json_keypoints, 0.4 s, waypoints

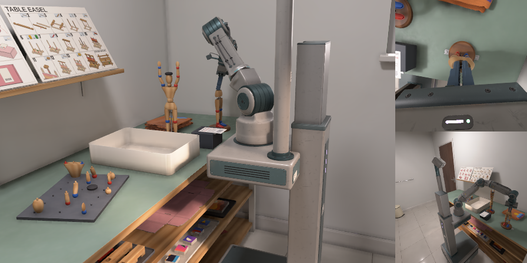R 416 -498 231, 24 7 -97, 26 -96 0, 4. Base. Camera -362 1367 564, 42 -86 -27, -90 -43 -3
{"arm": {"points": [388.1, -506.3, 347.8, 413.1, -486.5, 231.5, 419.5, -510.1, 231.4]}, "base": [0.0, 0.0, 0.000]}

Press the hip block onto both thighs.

{"arm": {"points": [387.6, -504.6, 345.6, 413.2, -487.0, 229.2, 418.5, -506.3, 229.2]}, "base": [0.0, 0.0, 0.001]}
